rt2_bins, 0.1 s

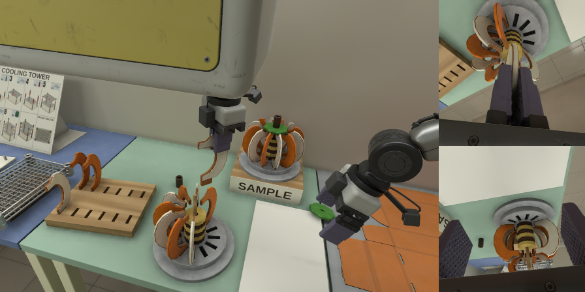R 182 -313 196, 0 34 -94, -100 0 0, 94. L 235 -63 284, 0 1 -100, -69 -73 0, 6. Base. Camera -245 -170 577, 84 19 -52, 25 -97 6

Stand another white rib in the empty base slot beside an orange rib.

0 128 128 128 128 128 128 1 128 126 107 128 128 127 255 128 128 128
